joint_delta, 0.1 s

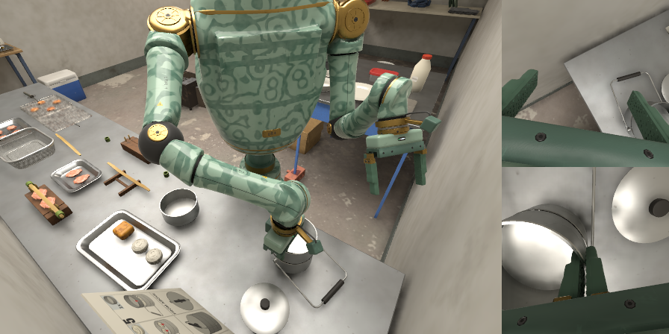R joints 66 15 -93 75 -139 89 -3, 456 -59 91, -1 0 -100, 65 -76 -1, 5. L joints 16 2 -7 130 52 -139 60, 450 214 269, 57 1 -82, 0 -100 -1, 110. Torso joints 447. Base. Camera 786 -204 699, -74 16 -66, 23 97 -2

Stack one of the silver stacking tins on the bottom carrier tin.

R497497500494500496498496 B500500500
